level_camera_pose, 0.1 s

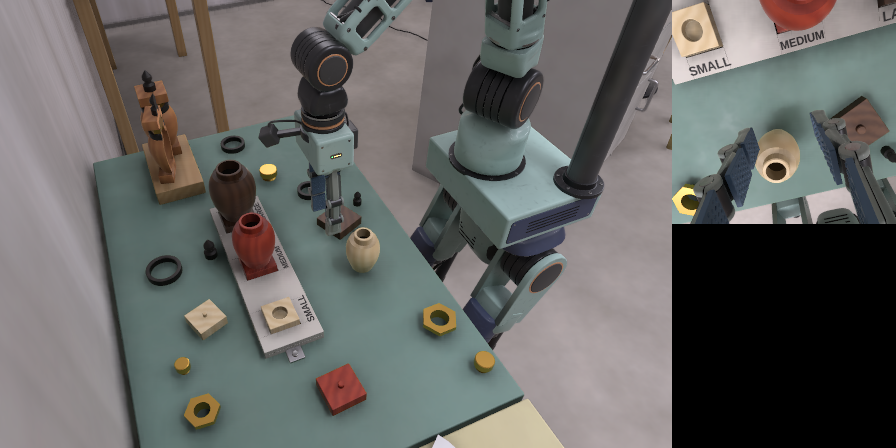R -21 620 657, 0 100 0, -40 0 92, 53. Base. Camera 1673, 0 70 71, 100 0 0
R495655414500600500460500592053 B500500500

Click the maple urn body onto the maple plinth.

R506657414501600500460500592053
